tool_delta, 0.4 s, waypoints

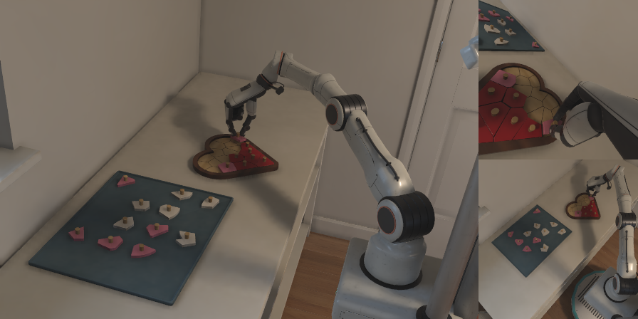R 66 941 1815, 0 100 -3, -100 -1 -7, 0, tips 21 51 177, 23 82 178, 9 63 92, -15 60 82, -31 59 74. Base. Camera 1775, 4 50 86, 100 -7 0

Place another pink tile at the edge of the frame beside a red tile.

R499503502500499499500t501507498i501494498m500500500r500500500l501500501 B500500500
